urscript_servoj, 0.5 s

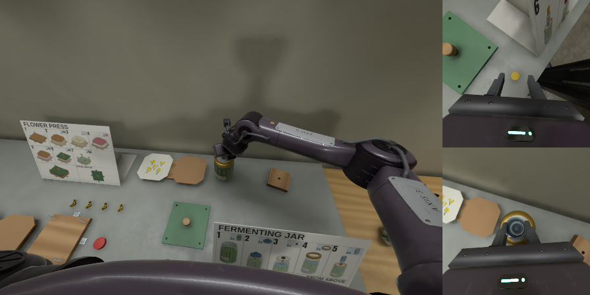R joints 74 18 -89 86 -59 -34 -57, 565 39 1031, 46 20 -86, 39 -92 0, 35. L joints 28 74 -124 135 25 -35 -161, 124 136 909, 22 -38 -90, -86 -50 0, 50. Torso joints 887. Base. Head 6 50. Camera 126 9 1593, 63 6 -77, 10 -100 0
servoj([1.2840, 0.3083, -1.5485, 1.4948, -1.0265, -0.6015, -0.9948]) # right
rq_move(174) # right
servoj([0.4966, 1.2881, -2.1641, 2.3625, 0.4397, -0.6182, -2.8064]) # left
rq_move(140) # left
set_torso([0.887])
set_base([0.000, 0.000, 0.0000])
set_head([0.0991, 0.8797])

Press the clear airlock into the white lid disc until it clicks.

servoj([1.2922, 0.3038, -1.5371, 1.4960, -1.0636, -0.5884, -0.9792]) # right
rq_move(255) # right
servoj([0.4894, 1.2866, -2.1693, 2.3645, 0.4574, -0.6181, -2.8212]) # left
set_base([0.000, 0.000, -0.0003])
set_head([0.1005, 0.8767])
